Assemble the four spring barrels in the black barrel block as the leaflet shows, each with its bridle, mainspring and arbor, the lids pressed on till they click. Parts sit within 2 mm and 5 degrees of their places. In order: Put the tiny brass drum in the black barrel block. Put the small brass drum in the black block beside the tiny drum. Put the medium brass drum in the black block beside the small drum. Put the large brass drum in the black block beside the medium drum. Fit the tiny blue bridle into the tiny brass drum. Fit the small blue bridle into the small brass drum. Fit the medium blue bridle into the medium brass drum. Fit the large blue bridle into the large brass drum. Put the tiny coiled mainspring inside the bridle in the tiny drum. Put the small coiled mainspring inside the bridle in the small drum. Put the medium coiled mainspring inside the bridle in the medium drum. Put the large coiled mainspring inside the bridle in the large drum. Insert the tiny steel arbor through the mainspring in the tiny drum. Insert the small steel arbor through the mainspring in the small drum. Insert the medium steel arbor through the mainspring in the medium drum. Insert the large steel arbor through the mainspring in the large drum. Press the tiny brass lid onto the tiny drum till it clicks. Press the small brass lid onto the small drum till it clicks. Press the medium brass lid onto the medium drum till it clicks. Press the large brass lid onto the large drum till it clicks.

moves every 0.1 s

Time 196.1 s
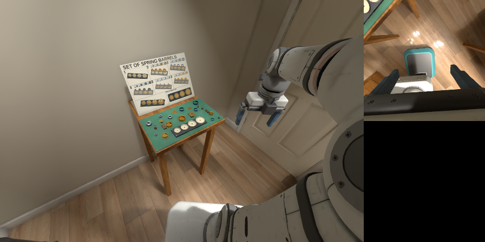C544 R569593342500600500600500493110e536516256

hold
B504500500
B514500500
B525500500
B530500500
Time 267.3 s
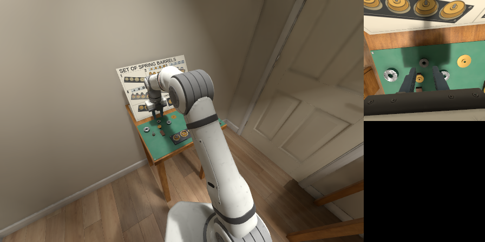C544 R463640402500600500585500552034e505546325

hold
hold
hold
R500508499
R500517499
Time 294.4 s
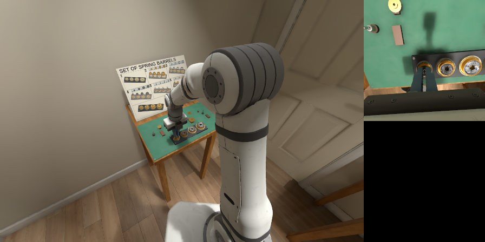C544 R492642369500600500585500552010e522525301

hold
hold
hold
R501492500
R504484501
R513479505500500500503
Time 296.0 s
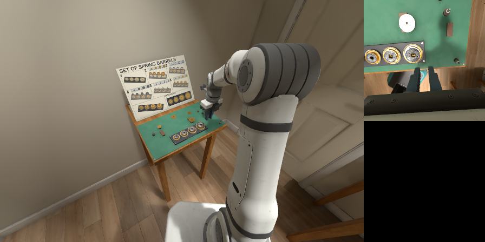C544 R540630390499600500585501552016e538526306

R550509522
R545512520
R537515517
R526515512
R516515507
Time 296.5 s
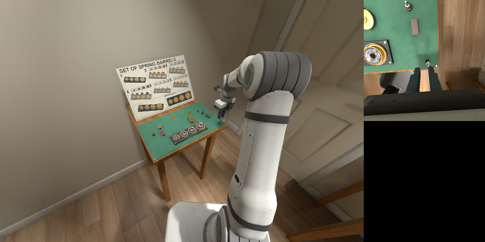C544 R559637398500600500585501552016e546532316

R507511504
R503507501
R501503500
hold
hold
hold
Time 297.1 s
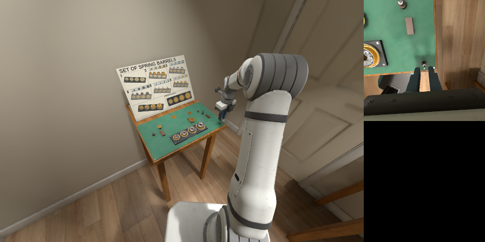C544 R560640399500600500585500552016e548534319

R498504502
R498509503
R498511502
R500508501
R500505500
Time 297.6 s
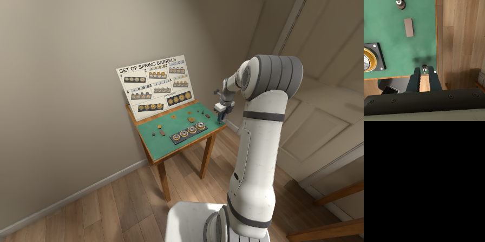C544 R560644400500600500585500552016e548535321

R500503500
hold
hold
R500500500500500500483
hold
hold
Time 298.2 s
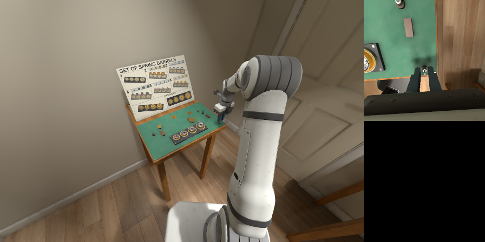C544 R560645400500600500585500552010e548535321

hold
hold
hold
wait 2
R499492499
R496485498
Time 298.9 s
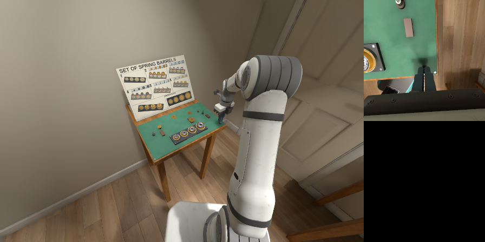C544 R560644399500600500585500552002e547535321

R486481493
R474484488
R462487484
R455490480
R451493478
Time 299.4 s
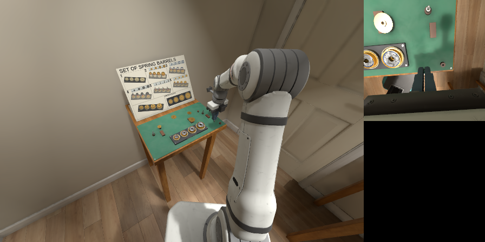C544 R545636393500600500585500552002e541529312

R450495478
R450497479
R450499479
R451500479
R452501478
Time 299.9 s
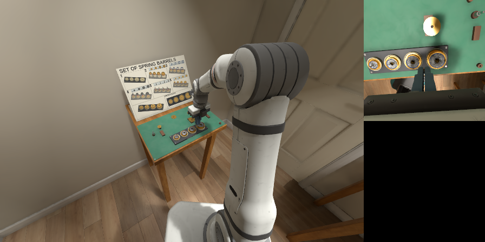C544 R519635383501600500585499552002e532525304

R457502481500500501500
R465503485
R476504490
R485504493
R492503496
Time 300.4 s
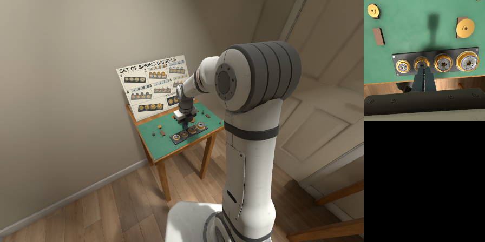C544 R503636375500600500585500552002e527524301

R496503499
hold
hold
hold
hold
R500501500
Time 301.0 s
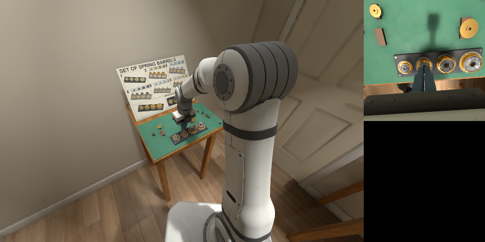C544 R502637375500600500585500552002e526525301

R499502500
R499504500
R500505500
R500506500
R500506500
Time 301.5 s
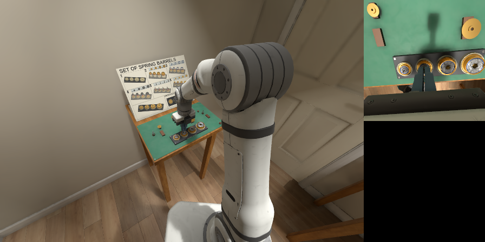C544 R502640375500600500585500552002e526525303

R500506500
R500506500
R500505500
hold
hold
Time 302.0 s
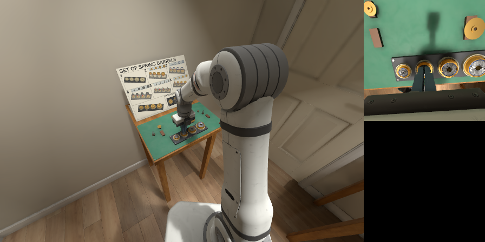C544 R502642375500600500585500552002e525526304

hold
R500500499500500500512
hold
R500500500
hold
hold
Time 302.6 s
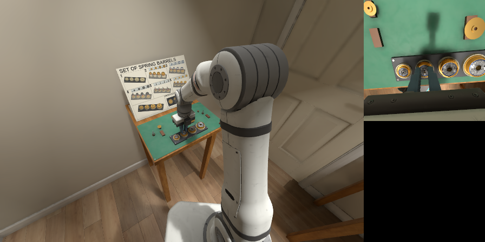C544 R502642375500600500585500552014e525526304

hold
R501493500
R502486503
R508481511500500500503
R514482520
R521485531
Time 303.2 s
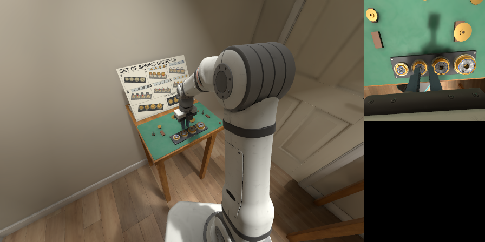C544 R505636380500600500585500552017e527526304

R526489537
R529493541
R529496542
R529498541
R528500541
